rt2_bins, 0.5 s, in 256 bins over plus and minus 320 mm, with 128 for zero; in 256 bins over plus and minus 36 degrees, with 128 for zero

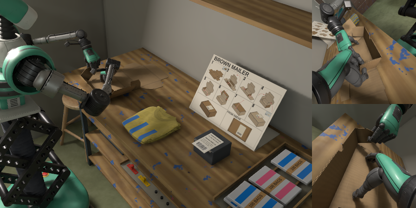R 492 5 11, 2 2 -100, 20 98 2, 96, tips 16 -20 119, 21 114 120, 3 114 121, -13 114 117, -28 111 97. L 473 133 49, -1 -1 -100, 3 100 -1, 0, tips 18 -37 105, 20 -51 107, 6 -44 64, -10 -41 57, -22 -41 52. Base. Camera -305 -1476 1060, 50 65 -58, 79 -61 0

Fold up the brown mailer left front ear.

0 128 128 128 128 128 128 0 128 128 128 128 128 128 128 128 128 128 128 128 128 128 128 138 128 116 128 127 128 255 128 134 131 127 123 132 128 128 128 128 128 127 128 128 128 128 128 128
